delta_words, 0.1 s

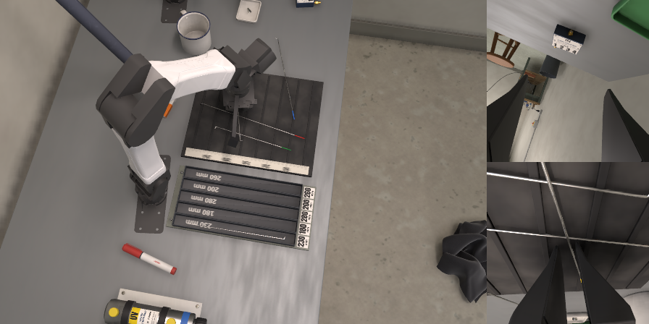R -19 1018 520, -1 94 34, -100 1 -5, 16. L 35 908 890, 71 70 -5, -8 15 99, 75. Camera 1032, -1 94 35, 100 1 0

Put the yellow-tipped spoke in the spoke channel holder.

R left 2 tipleft 1 close 16
